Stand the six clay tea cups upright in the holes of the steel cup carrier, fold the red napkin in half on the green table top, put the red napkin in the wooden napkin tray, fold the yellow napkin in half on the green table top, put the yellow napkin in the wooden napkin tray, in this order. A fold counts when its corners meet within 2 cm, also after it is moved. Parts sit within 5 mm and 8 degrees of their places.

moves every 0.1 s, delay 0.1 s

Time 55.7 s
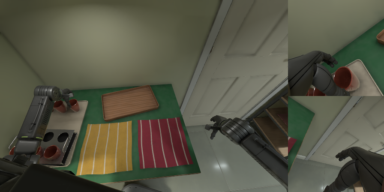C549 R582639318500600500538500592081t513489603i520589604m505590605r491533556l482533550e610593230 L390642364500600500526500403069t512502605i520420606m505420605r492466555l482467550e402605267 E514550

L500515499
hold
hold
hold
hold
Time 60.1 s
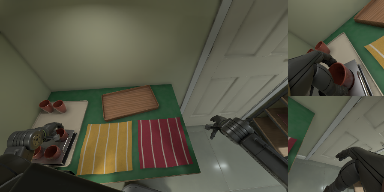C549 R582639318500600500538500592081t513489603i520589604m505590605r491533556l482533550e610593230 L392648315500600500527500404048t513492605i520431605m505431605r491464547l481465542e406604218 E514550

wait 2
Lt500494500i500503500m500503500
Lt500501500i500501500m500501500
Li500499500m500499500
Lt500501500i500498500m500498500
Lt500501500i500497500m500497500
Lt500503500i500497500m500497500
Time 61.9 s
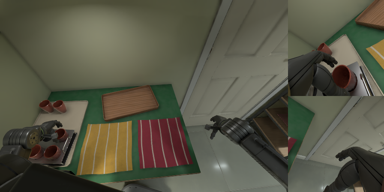C549 R582639319500600500538500592081t513489603i520589604m505590605r491533556l482533550e610593230 L391640315500600500527500404069t513502605i520420605m506420605r491466555l482467548e404603219 E514550

L480480540r500501501
L475490551500498500500l501500501
L472496556501498500500
L471499559501497500500
L471500559501497500500
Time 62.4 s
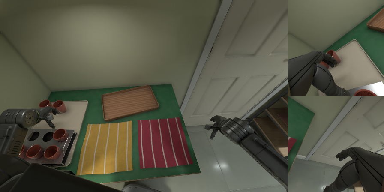C549 R582639318500600500538500592081t513489603i520589604m505590605r491533556l482533550e610593230 L383636332501600499528499404069t513502605i520420605m506420605r491466556l482467550e397603233 E514550

L471500559501497501500
L472500555
L475500550501498501500
L479499540501498501500
L484499530
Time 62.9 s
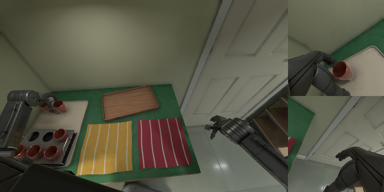C549 R582639318500600500538500592081t513489603i520589604m505590605r491533556l482533550e611593230 L372637356501600500532499405069t513502605i520420605m506420605r491466556l482467550e392598260 E514550

L490499520
hold
hold
hold
hold
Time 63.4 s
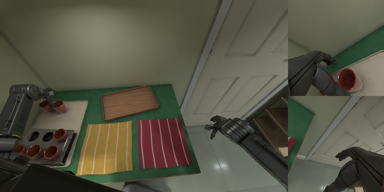C549 R582639318500600500538500592081t513489603i520589604m505590605r491533556l482533550e611593230 L369637361500600500533500405069t513502605i520420605m506420605r491466556l482467550e392596266 E514550

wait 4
L501499498
hold
hold
hold
L501505499
L501513500
L501522500
L501527500
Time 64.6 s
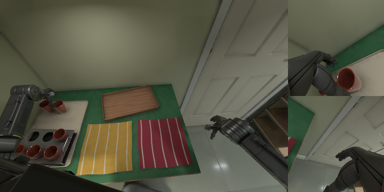C549 R582639318500600500538500592081t513489603i520589604m505590605r491533556l482533550e611593230 L369639361500600500533500405069t513502605i520420605m506420605r491466556l482467550e393598266 E514550

L501527499
L501522499500500500500
L501515499
hold
hold
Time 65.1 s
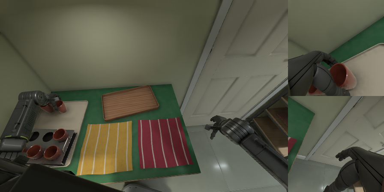C549 R582639318500600500538500592081t513489603i520589604m505590605r491533556l482533550e611593230 L369648361500600500533500405069t513502605i520420605m506420605r491466556l482467550e395599267 E514550

hold
hold
Lt500498500i500503500m500502500
Lt500492500i500508500m500508500
Lt500489500i500512500m500512500
Lt500489500i500511500m500512500
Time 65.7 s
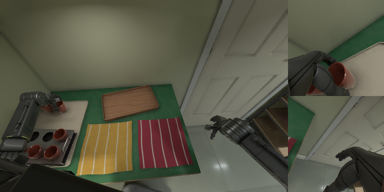C549 R582639318500600500538500592081t513489603i520589604m505590605r491533556l482533550e611593230 L370649361500600500533500405055t513495605i520427605m506427606r491466556l482467550e396600267 E514550

Lt500499500i500501500m500501500
Lt500495500i500501500m500501499r500500499l500500499
Lt500489499i500503500m500503499r500500497l500500498
Lt500488499i500505500m500505499
L500498499t501488499i500507499m500507499l501500498
L500492499i499508499m500509499r500500498l501500498
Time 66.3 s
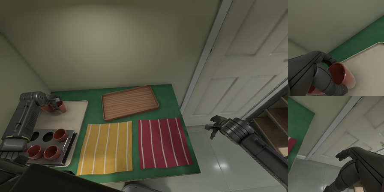C549 R582639318500600500538500592081t513489603i520589604m505590605r491533556l482533550e611593230 L370649361500600500533500405048t513491605i520430606m506430605r491467553l482467548e396600267 E514550

L500483499r500500498
L501469498m499507499r500500498l500500498
L501459493t500487499r500500498l500500498
L502461477
L503469459r500500498l500499498
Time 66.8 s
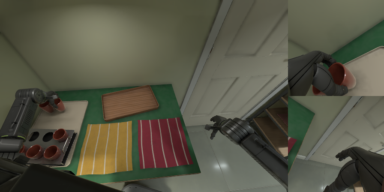C549 R582639318500600500538500592081t513489603i520589604m505590605r491533556l482533550e611593230 L370641361500600500533500405048t513492605i520431605m505431605r492467551l482467545e394598265 E514550

L505482442
L505491432
L505497427r500499499l500499499
L505500426499499500500
L504501430
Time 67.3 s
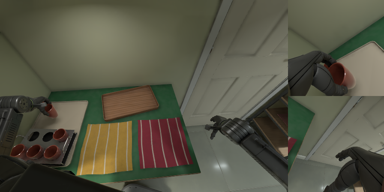C549 R582639318500600500538500592081t513489603i520589604m505590605r491533556l482533550e611593230 L371634340500600501533501405048t513492605i520431605m505431605r492467549l482466543e392599245 E514550

L504501436
L503501449m501506499r500499499
L502501463
L501501477
hold
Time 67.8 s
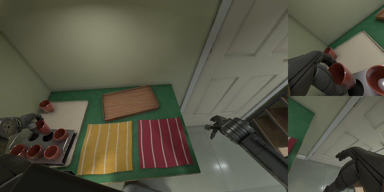C549 R582639319500600500538500592081t513489603i520589604m505590605r491533556l482533550e610593230 L372634317500600500533500406048t513492605i520431605m506431605r492465548l482465543e398600222 E514550

hold
hold
hold
L500506499
L500514499
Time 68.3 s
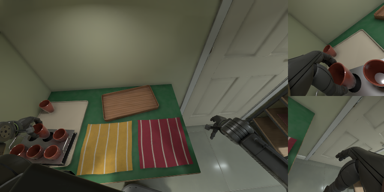C549 R582639318500600500538500592081t513489603i520589604m505590605r491533556l482533550e610593230 L372635315500600500533500406048t513492605i520431605m506431605r492465547l482465543e399600221 E514550

L500524500
L500531500
L500530500
L500526499
L500516499
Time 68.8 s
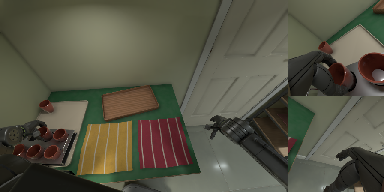C549 R582639318500600500538500592081t513489603i520589604m505590605r491533556l482533550e610593230 L372646315500600500533500406048t513492605i520431605m506431605r492465547l482465543e401603222 E514550

hold
hold
hold
hold
Lt500490499i500505500m500505499r500499500
Lt500497500i500502500m500502500
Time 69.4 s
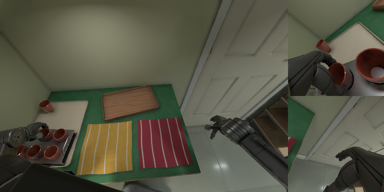C549 R582639318500600500538500592081t513489603i520589604m505590605r491533556l482533550e610593230 L372648315500600500533500406048t513492605i520431605m506431605r492465547l482465543e402603222 E514550

Lt500501500i500499500m500499500r500501500
Lt500501500r500501500
Lt500501500i500498500m500498500
Lt500502500i500497500m500497500
Lt500506500i500494500m500494500r500500501l500500501
Lt500508500i500491500m500491500
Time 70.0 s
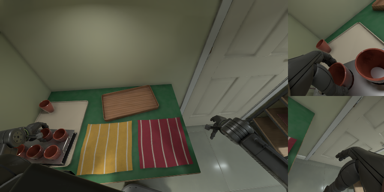C549 R582639318500600500538500592081t513489603i520589604m505590605r491533556l482533550e610593230 L372648315500600500533500406054t513495605i520428605m506428605r492465548l482465543e402603222 E514550

Lt500506500r500501505l500502504
Lr500501504l500501503
L500499499l501501505
L500494499r500500502
L500487499l500500501
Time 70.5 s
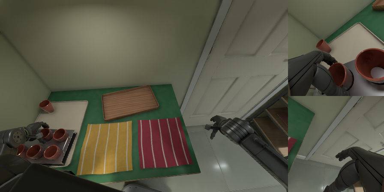C549 R582639318500600500538500592081t513489603i520589604m505590605r491533556l482533550e610593230 L372648315500600500533500406069t513502605i520420605m506420605r492466552l482466547e402603222 E514550

L500475500r500500502l500500501
L498466503
L491467517r500500502
L483475533
L476486547l500501501
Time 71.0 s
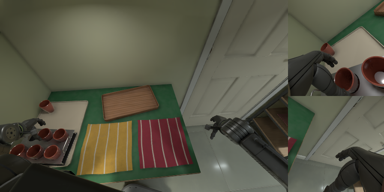C549 R582639319500600500538500592081t513489603i520589604m505590605r491533556l482533550e610593230 L371638318500600500533500406069t513502605i520420605m506420605r492466555l482467549e397600226 E514550

L472494555
L470498558
L470499558501500501500
L470499558
L470500557
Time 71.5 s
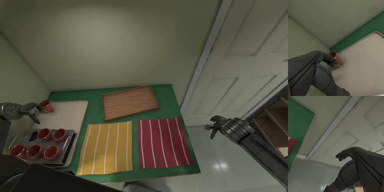C549 R582639318500600500538500592081t513489603i520589604m505590605r491533556l482533550e611593230 L360636340501600499533499406069t513502605i520420605m506420605r492466555l482468550e389596249 E514550

L472500553
L475499546501500501500
L481499535
L486498525
L492498514
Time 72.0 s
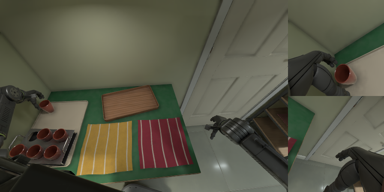C549 R582639318500600500538500592081t513489603i520589604m505590605r491533556l482533550e611593230 L350637359501600500533499406069t513502605i520420605m506420605r492466555l482468550e388589270 E514550

hold
hold
hold
hold
L501506499
L502513499
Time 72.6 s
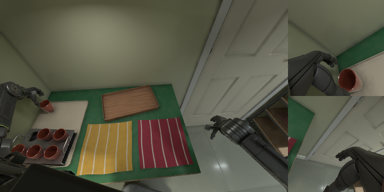C549 R582639318500600500538500592081t513489603i520589604m505590605r491533556l482533550e611593230 L349636362500600500533500406069t513502605i520420605m506420605r492466555l482468550e389588273 E514550

L502522499
L502527499
L501528499
L501524499
L501515499
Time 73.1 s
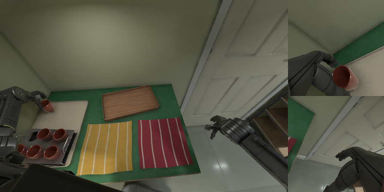C549 R582639318500600500538500592081t513489603i520589604m505590605r491533556l482533550e611593230 L349646362500600500533500406069t513502605i520420605m506420605r492466555l482468550e392591276 E514550

L501507499
hold
hold
hold
Lt500498500i500503500m500503500
Lt500492500i500509500m500508500
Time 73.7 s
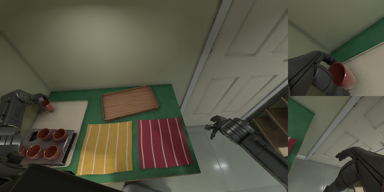C549 R582639318500600500538500592081t513489603i520589604m505590605r491533556l482533550e611593230 L349649362500600500533500406069t513502605i520420605m506420605r492466555l482468550e392591277 E514550

Lt500489500i500513500m500512500
Lt500489500i500511500m500512500
Lt500496500i500505500m500505500
Lt500499500i500501500m499500500
Lt500494500i499502500m499501499r500500499l500499499
Lt500489500i499505500m500504499r500500497l501500498
L500498499t501487499i499506500m500505499
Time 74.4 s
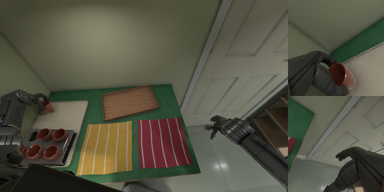C549 R582639318500600500538500592081t513489603i520589604m505590605r491533556l482533550e611593230 L349649362500600500533500406049t513493605i520431605m505431605r492466555l482467550e392591276 E514550

L500492499i500507499m500506499l501500498
L501483499r500500498l501500498
L501469497r500500498
L501459493t500488499r500500498l500500498
L503460477
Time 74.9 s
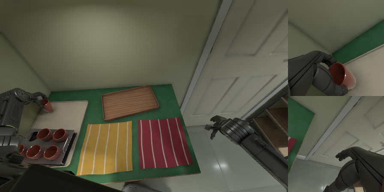C549 R582639318500600500538500592081t513489603i520589604m505590605r491533556l482533550e611593230 L349645362500600500533500406048t513492605i520432605m505431605r492467552l483467547e391590275 E514550

L505469459500501500500r500500498l500500498
L506482442500502500500
L507491432
L506497427t501488499r499499498l500499499
L506499425499501500500
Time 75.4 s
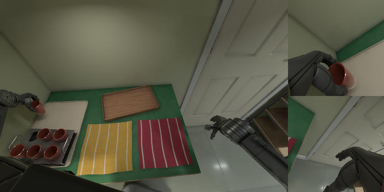C549 R582639318500600500538500592081t513489603i520589604m505590605r491533556l482533550e611593230 L351634344500600501531501405048t512492605i520432605m505431605r492467549l483467545e386593250 E514550

L505500429499501500500
L504500436
L503500449499501500500i499507500r500499499l500499499
L503501462
L502501477
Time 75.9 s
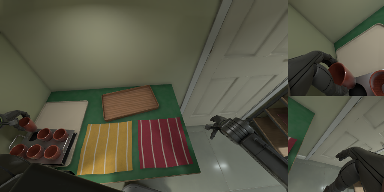C549 R582639319500600500538500592081t513489603i520589604m505590605r491533556l482533550e611593230 L352634320499600500530501405048t512492605i520432605m505431605r492466547l482466543e391595229 E514550

L501500488
hold
Lr500499500
hold
hold
L500502499502500499500
